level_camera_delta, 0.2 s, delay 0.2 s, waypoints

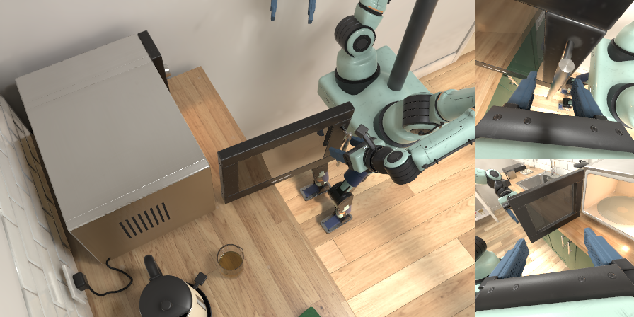R 143 916 953, -10 38 -92, -100 -3 9, 94. L 283 1082 624, -40 67 63, 85 0 53, 59. Camera 1242, -1 88 48, 100 1 0

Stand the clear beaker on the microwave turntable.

R499500500500500500500 L499500500500500500535
